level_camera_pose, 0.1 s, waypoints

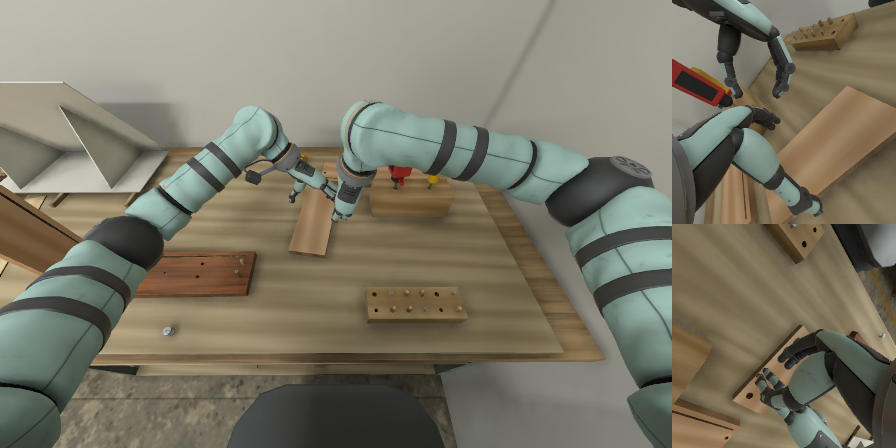R 20 362 354, -6 68 73, -33 68 -66, 41, tips 13 12 104, 18 67 105, 4 67 105. L -49 414 388, 2 100 0, -99 2 15, 81, tips 13 18 99, 18 -97 99, 3 -98 101. Base. Head 0 42. Camera 481, 0 79 62, 100 0 0
R505590338494568573467568434041t500500500i500500500m500500500 L488604347502600500401502515081t500500500i500500500m500500500 B500500500 E500500

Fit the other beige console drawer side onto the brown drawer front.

R505590338487566574480572433041 L488603347503600500401503514081 B500499500 E501500
